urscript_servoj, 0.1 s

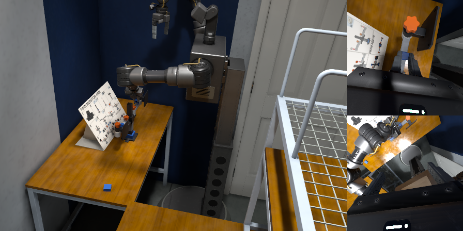R joints 159 15 -105 112 -62 63 -141, 329 -80 1481, 0 0 -100, -40 -92 0, 110. L joints 81 -1 -107 84 -42 -1 -101, 474 -135 1012, -3 -50 -87, -100 7 0, 17. Torso joints 914. Base. Camera 34 1718 2013, 9 -86 -50, -99 -14 7
servoj([2.7812, 0.2554, -1.8288, 1.9576, -1.0754, 1.0974, -2.4562]) # right
rq_move(0) # right
servoj([1.4202, -0.0132, -1.8720, 1.4609, -0.7392, -0.0254, -1.7681]) # left
rq_move(216) # left
set_torso([0.914])
set_base([0.000, 0.000, 0.0000])

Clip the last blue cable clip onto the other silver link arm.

servoj([2.7812, 0.2543, -1.8285, 1.9567, -1.0755, 1.0978, -2.4558]) # right
servoj([1.4139, -0.0131, -1.8761, 1.4528, -0.7348, -0.0243, -1.7749]) # left
rq_move(254) # left
set_base([0.000, 0.000, -0.0001])
